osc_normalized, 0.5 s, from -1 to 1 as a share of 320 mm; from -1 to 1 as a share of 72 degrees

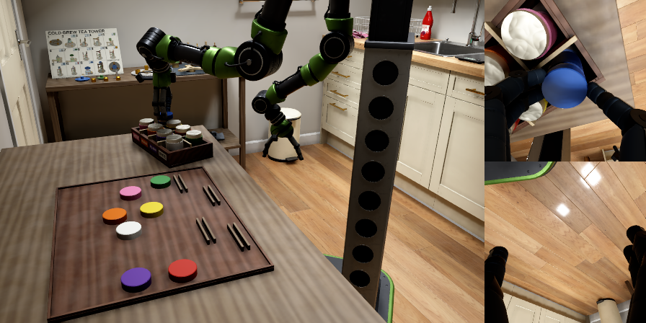R 246 -269 660, -2 -16 -99, 100 -1 -2, 126, tips 0 -75 146, 12 74 147, -12 74 147. L 551 103 908, -1 4 -100, 23 -97 -4, 41, tips 0 30 144, 12 -28 146, -12 -29 146. Base. Camera -155 1281 1308, 32 -86 -39, -94 -35 0

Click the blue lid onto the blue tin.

[0.000, 0.000, 0.000, 0.000, 0.000, 0.000, -1.00, 0.000, 0.000, 0.000, 0.000, 0.000, 0.000, 0.000, 0.000, 0.000, 0.000, -0.002, -0.015, 0.000, 0.000, 0.000, 0.59, 0.000, 0.000, 0.000, 0.000, 0.000, 0.000, 0.000, 0.000, 0.000, 0.000, 0.000, 0.000]
